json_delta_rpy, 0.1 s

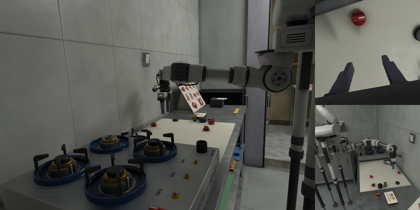R 799 -191 114, 0 0 -100, -5 -100 0, 58. Base. Camera 293 923 372, 44 -88 -18, -90 -44 -5

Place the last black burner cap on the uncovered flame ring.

{"arm": {"position": {"x": 1.0, "y": -23.6, "z": -6.5}, "rotation": {"roll": 0.1, "pitch": -0.4, "yaw": -0.9}}}
